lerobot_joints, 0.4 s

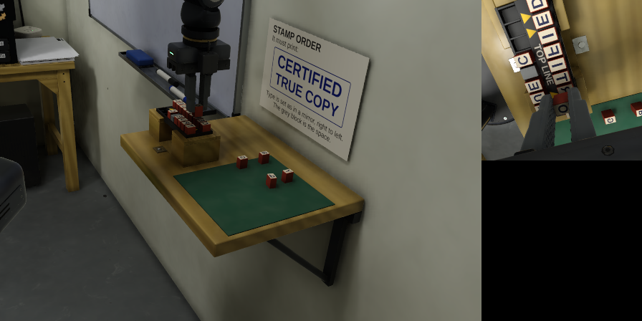R joints 43 42 83 0 55 -80, 411 -331 935, 0 0 -100, 60 -80 0, 16. Torso joints 528. Base. Camera -500 -464 1304, 88 3 -47, 9 -99 9
{"j1.pos": 43.3, "j2.pos": 41.9, "j3.pos": 82.6, "j4.pos": -0.2, "j5.pos": 55.3, "j6.pos": -79.9, "grip.pos": 15, "t1.pos": 528.1, "forward.pos": 0.0, "left.pos": 0.0, "turn_left.pos": 0.0}

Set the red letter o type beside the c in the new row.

{"j1.pos": 35.4, "j2.pos": 41.0, "j3.pos": 84.9, "j4.pos": 0.2, "j5.pos": 54.0, "j6.pos": -72.3, "grip.pos": 0, "t1.pos": 528.1, "forward.pos": 0.1, "left.pos": 0.1, "turn_left.pos": 0.0}
